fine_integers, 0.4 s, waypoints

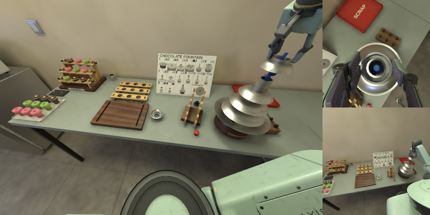R 673 -364 418, 28 -42 -87, -84 -55 0, 54. Base. Camera 236 10 550, 70 9 -71, 12 -99 0
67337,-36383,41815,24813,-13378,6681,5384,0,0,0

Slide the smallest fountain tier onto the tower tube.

67358,-36366,40234,24846,-13351,6675,4451,17,12,0
